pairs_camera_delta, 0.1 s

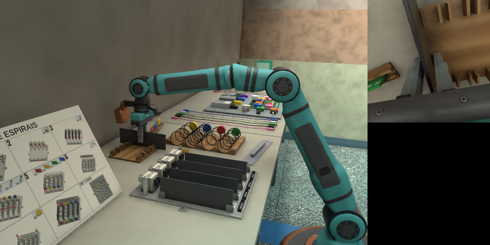R -177 70 1399, -2 96 27, -36 25 -90, 17. Base. Camera 1348, 2 -96 -27

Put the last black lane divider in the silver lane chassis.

position x=+0 y=+0 z=+0 grip=-17 | base forward=+0 left=+0 turn_left=+0.0
